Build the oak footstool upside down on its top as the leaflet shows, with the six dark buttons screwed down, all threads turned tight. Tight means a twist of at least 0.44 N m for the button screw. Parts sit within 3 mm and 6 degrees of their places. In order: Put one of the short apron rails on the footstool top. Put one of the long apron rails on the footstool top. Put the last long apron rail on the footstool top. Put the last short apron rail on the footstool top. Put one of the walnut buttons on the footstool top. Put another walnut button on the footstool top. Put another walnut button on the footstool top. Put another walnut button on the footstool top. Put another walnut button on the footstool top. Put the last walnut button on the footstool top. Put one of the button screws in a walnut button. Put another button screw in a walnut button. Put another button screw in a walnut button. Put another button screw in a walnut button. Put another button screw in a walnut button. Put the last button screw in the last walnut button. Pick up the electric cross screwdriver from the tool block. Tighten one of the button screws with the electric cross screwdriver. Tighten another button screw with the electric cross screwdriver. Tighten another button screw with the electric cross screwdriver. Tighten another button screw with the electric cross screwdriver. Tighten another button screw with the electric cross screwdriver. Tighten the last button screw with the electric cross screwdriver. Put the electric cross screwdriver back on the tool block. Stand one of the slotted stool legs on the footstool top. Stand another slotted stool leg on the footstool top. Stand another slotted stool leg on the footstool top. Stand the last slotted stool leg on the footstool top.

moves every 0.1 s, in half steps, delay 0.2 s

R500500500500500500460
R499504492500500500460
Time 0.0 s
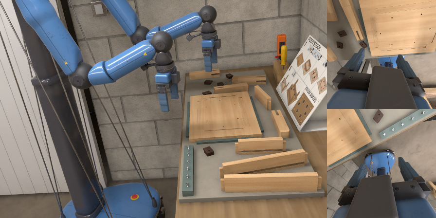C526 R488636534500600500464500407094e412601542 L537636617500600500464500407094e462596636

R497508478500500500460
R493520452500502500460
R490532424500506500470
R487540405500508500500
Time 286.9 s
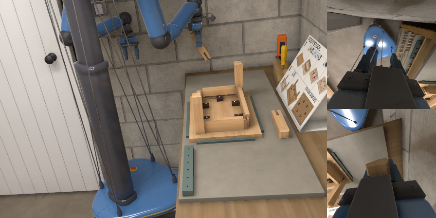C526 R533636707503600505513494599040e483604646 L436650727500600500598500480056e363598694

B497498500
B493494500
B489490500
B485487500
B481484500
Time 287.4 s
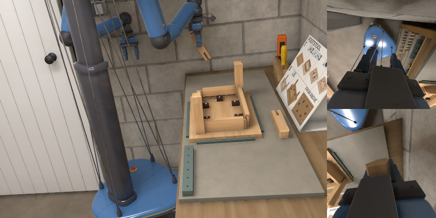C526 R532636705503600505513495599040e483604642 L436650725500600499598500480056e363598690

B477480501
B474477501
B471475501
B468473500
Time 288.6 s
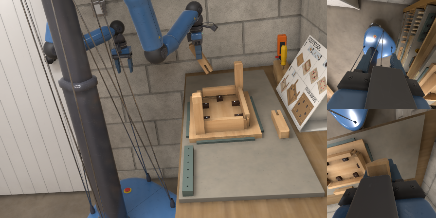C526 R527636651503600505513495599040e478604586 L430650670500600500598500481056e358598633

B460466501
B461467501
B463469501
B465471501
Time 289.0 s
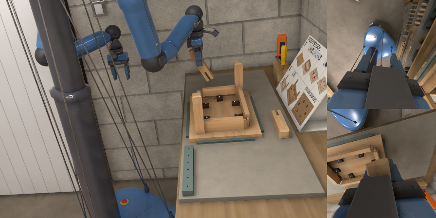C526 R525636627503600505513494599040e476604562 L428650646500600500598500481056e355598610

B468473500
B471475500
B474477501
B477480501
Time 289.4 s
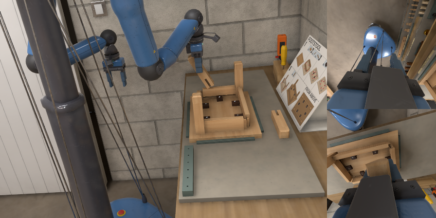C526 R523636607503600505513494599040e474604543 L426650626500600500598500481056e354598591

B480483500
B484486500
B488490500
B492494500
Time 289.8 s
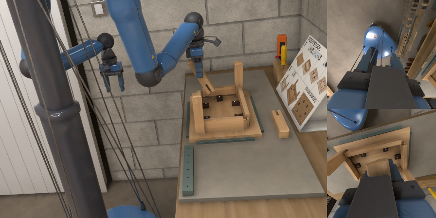C526 R522636594503600505512494599040e473604531 L425650613500600500598500481056e353598578

B496497500
hold
hold
hold
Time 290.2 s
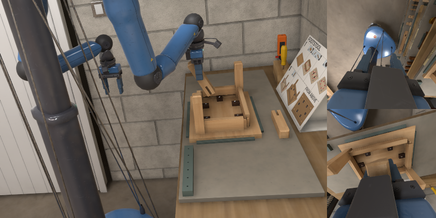C526 R521636590503600505512494599040e473604529 L424650609500600500598500482056e352598576

hold
hold
R499496512
R500494533501500506500
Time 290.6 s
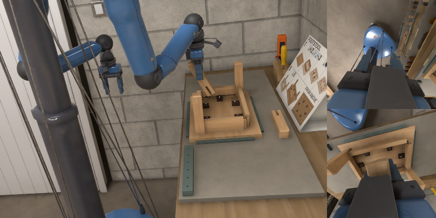C526 R522636591503600505512495599040e473604529 L424650609500600500598500482056e352598576

R499492564502498517500
R498492589504496528500
R497490603505494536500
R495492606504494541500
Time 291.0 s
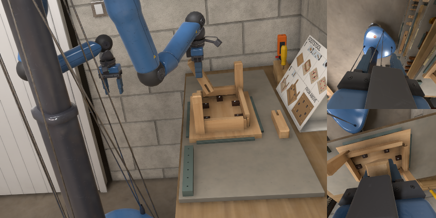C526 R521635601494600506512495599040e480600539 L424650609500600500598500482056e352598576

R494502591498496539500
R496514572495498534500
R497522550497500523500
R499526524500500510500
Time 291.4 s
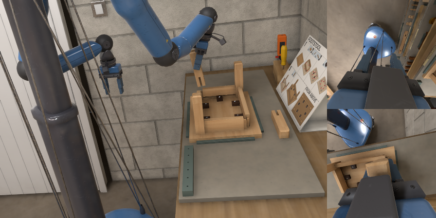C526 R520635622465593505509499600040e494588558 L425650609500600500598500482056e352598576

R498522506
hold
R498500499500500500500
hold
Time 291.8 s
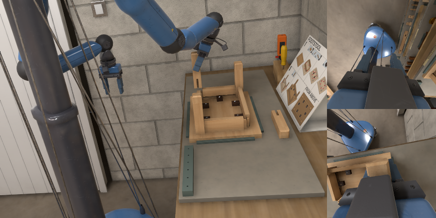C526 R520640627458590504509500600040e496585561 L424650609500600500598500482056e352598576

R500500500
hold
hold
R500502500
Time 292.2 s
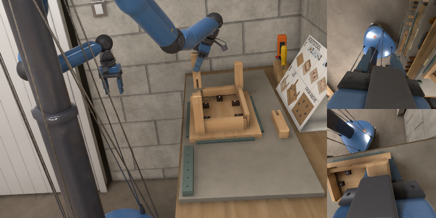C526 R520640627458590504509500600040e497584561 L424650609500600500598500482056e352598576

R500508503
R500512503
R500512503
R501510498
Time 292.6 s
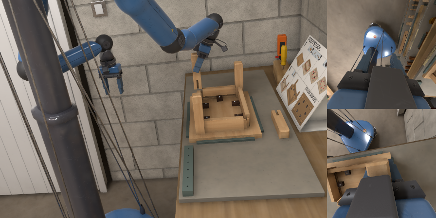C526 R520642628457590504509500600040e497584562 L424650609500600500598500482056e352598576

R505508494
R505510494
R502514497
R501512498
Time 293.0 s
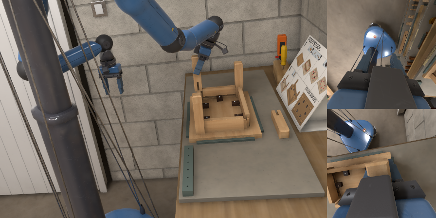C526 R520644627457590504509500600040e497584561 L424650609500600500598500482056e352598576

hold
hold
R500500500
R500508500
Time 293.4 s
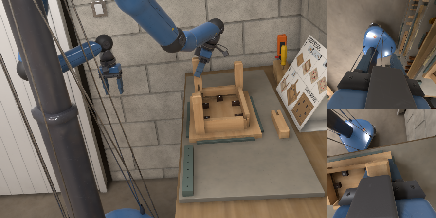C526 R520647627457590504509500600040e497584562 L424650609500600500598500482056e352598576

R500518500
R500528500
R499534502
R499530502
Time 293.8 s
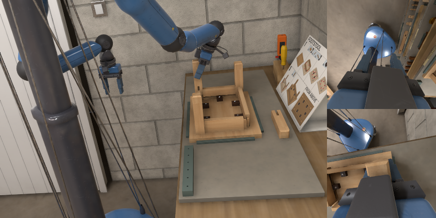C526 R520651627457590504509500600040e498583562 L424650609500600500598500482056e352598576

R500522500
R501514498
R500506500
hold
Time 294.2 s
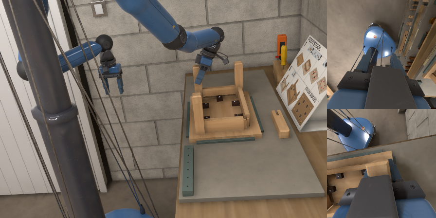C526 R520656627457590504509500600040e499581564 L424650609500600500598500482056e352598576

hold
R500504500
hold
hold
R500500500
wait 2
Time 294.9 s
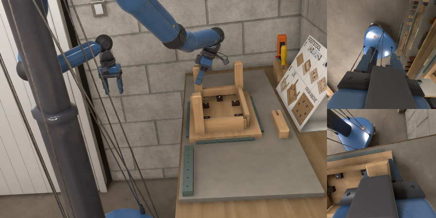C526 R520656627458590504509500600040e499581564 L424650609500600500598500482056e352598576

hold
R500498500
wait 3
R500498500500500500516
hold
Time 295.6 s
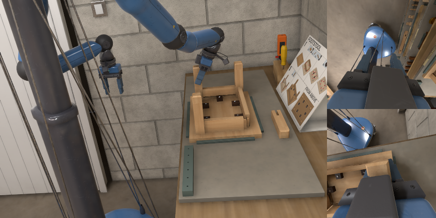C526 R520656627457590504509500600040e499581564 L424650609500600500598500482056e352598576

R500500500
hold
hold
hold
hold
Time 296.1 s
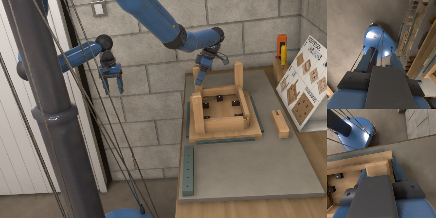C526 R520656627457590504509500600056e499581564 L424650609500600500598500482056e352598576

hold
hold
R500496500
R506484499
R511468498
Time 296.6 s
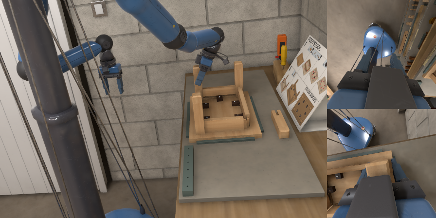C526 R520656627458590504509500600056e499581564 L424650609500600500598500482056e352598576

R520446497
R526426495500500500508
R534418488500504500500
R540422477497510500500
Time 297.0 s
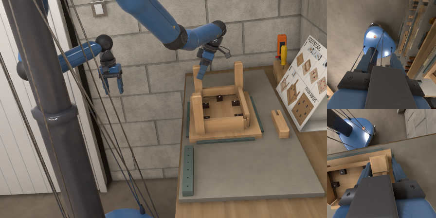C526 R525645627458591504509500600056e500582562 L424650609500600500598500482056e352598576

R548446456492532501500
R553470440487554500500
R548488441486564502500
R540496450488568503500
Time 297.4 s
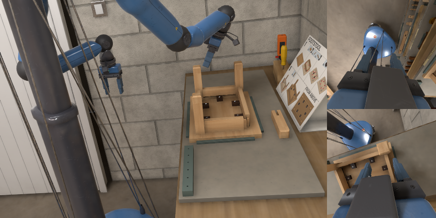C526 R535632618460591509533505594064e503584556 L424650609500600500598500482056e352598576

R531500459488568506500
R527502465488568509500
R527502468488568509500
R527502468490568510500
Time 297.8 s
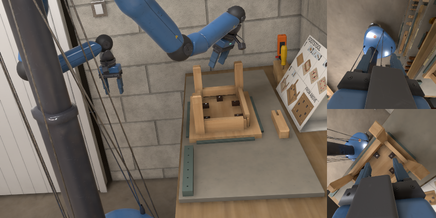C526 R543632608464591521575515564064e502589547 L424650609500600500598500482056e352598576

R527502465490568513500
R528502463491568516500
R527502465494568518500
R525504467494566518500
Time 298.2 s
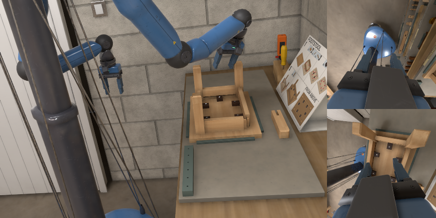C526 R549632601469590532595527516064e501593539 L424650609500600500598500482056e352598576

R525502467494566521500
R527502465496566522500
R528502466497564523500
R528502466498564526500
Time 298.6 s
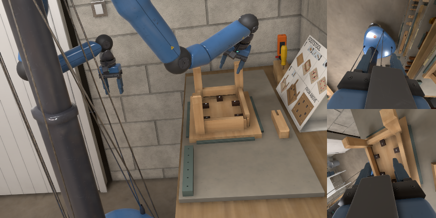C526 R555633593475587543585541467064e499595533 L424650609500600500598500482056e352598576

R527502465498564529500
R527502465500564530500
R525502467501562531500
R527502465501562531500
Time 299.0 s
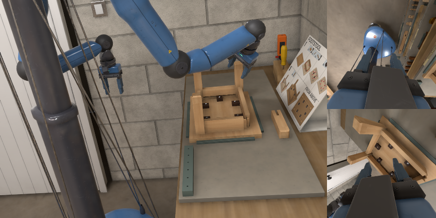C526 R561633585481582554549556433064e498597527 L424650609500600500598500482056e352598576

R527502465503560532500
R528500466505558534500
R527502465505558536500
R527502465505558539500
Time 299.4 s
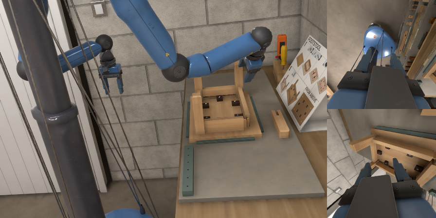C526 R567634577488577563498563423064e497598523 L424650609500600500598500482056e352598576

R527500465509556542500
R529500465510556540500
R528502463510554543500
R527500465512552544500
